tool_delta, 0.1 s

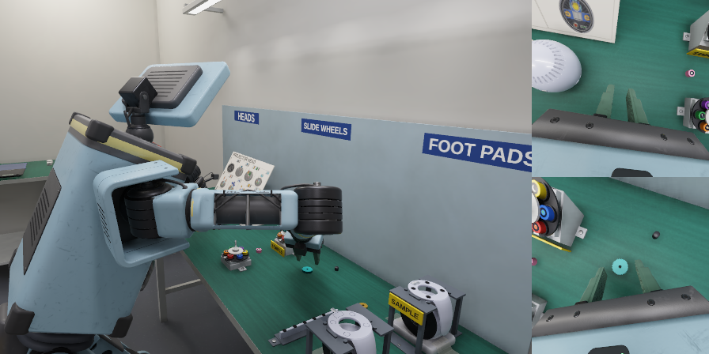R 142 526 1014, 22 87 44, 91 -1 -42, 51. L -195 484 1296, 45 87 21, 43 0 -90, 23. Base. Camera 578, 0 24 97, 100 -1 0

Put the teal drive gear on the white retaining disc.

R497496522500500499500 L500500500
